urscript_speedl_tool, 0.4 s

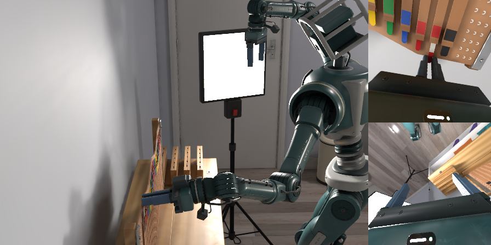R 275 423 1832, 0 100 0, -49 0 -87, 110. L -115 607 1066, -99 17 2, -2 0 -100, 11. Base. Camera 849, -1 35 94, 100 3 0

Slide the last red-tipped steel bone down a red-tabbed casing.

speedl(in_tool([0.000, 0.000, 0.000, 0.00, 0.00, 0.00]), a=5) # right
rq_move(0) # right
speedl(in_tool([0.055, -0.001, 0.010, 0.00, 0.00, 0.00]), a=5) # left
rq_move(233) # left
set_base([0.000, 0.000, 0.000])
